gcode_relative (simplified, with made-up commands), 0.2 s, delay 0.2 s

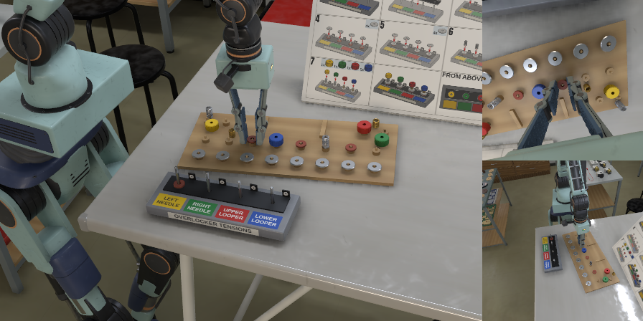R 448 71 38, 0 0 -100, -96 -27 0, 20. Base. Camera 1003 -885 870, -40 66 -63, 88 46 -8

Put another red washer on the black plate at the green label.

G91 G1 X0.1 Y-6.4 Z18.0 A0.0 B0.0 C0.0 S14.3
